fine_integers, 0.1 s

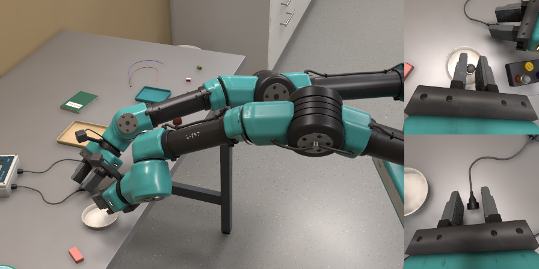R 975 -33 29, 64 49 -58, 67 -73 13, 33. L 907 83 70, 67 -45 -59, -56 -83 0, 17. Camera 690 1165 1000, -2 -82 -57, -100 4 -3
97455,-3279,2921,-24000,-10342,-12972,3276,90686,8280,7012,24767,-7598,12495,1734

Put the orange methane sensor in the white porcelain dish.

97366,-3340,3126,-24052,-10373,-12911,3276,90686,8256,7012,24766,-7603,12494,0
